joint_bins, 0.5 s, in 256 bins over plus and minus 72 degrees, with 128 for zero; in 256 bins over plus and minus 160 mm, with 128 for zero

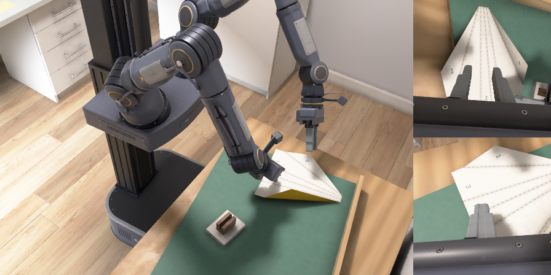R joints -8 48 -23 102 64 44 44, 501 -112 75, 17 64 -75, 96 -26 -1, 0. L joints -21 53 -17 92 65 26 132, 577 -6 105, 32 -56 -76, -11 -82 56, 30. Torso joints 541. Base. Camera 687 -889 1039, -32 60 -74, 87 49 1

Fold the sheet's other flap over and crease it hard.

125 131 131 129 130 124 125 0 134 132 130 127 132 127 126 70 129 128 128 128
